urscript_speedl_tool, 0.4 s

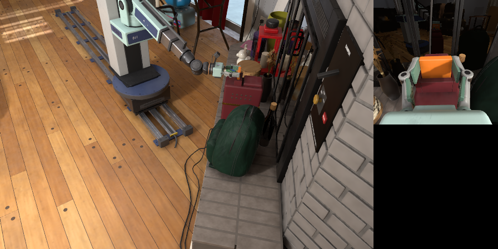R 279 822 1294, 98 -2 -21, -21 0 -98, 59. Base. Camera 1214, 0 69 73, 100 0 0

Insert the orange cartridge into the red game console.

speedl(in_tool([0.021, -0.001, 0.000, -0.01, -0.01, 0.00]), a=5)
rq_move(51)
set_base([0.000, 0.000, 0.000])
